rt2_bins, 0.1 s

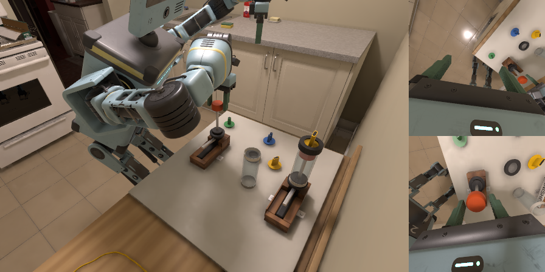R 400 -98 222, -1 0 -100, 93 -35 -1, 54. L 517 189 378, 0 0 -100, 0 -100 0, 110. Base. Camera 516 -781 657, -18 74 -64, 98 21 -4

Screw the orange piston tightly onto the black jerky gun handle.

0 128 128 128 128 128 170 129 128 128 128 128 128 128 0 128 128 128
